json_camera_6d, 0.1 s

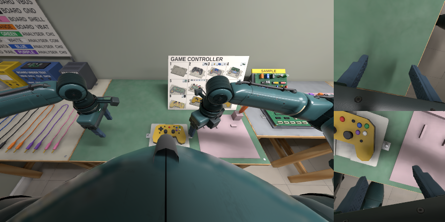R 139 74 463, 0 63 78, 87 -38 31, 80. L -258 63 470, 0 62 79, -1 79 -62, 74. Base. Head 0 52. Camera 535, 0 -62 -78
{"right": {"position": [0.139, 0.074, 0.463], "rotation": [-0.490, -0.680, 0.545, 0.872, -0.383, 0.306], "gripper": 0.080}, "left": {"position": [-0.258, 0.063, 0.470], "rotation": [1.000, 0.009, -0.008, -0.012, 0.786, -0.619], "gripper": 0.074}, "base": [0.000, 0.000, 0.000], "head": [-0.006, 0.900]}

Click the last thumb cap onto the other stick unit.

{"right": {"position": [0.141, 0.075, 0.461], "rotation": [-0.491, -0.678, 0.547, 0.871, -0.384, 0.305], "gripper": 0.080}, "left": {"position": [-0.258, 0.063, 0.470], "rotation": [1.000, 0.009, -0.007, -0.012, 0.786, -0.619], "gripper": 0.074}, "base": [0.000, 0.000, 0.000], "head": [-0.006, 0.900]}
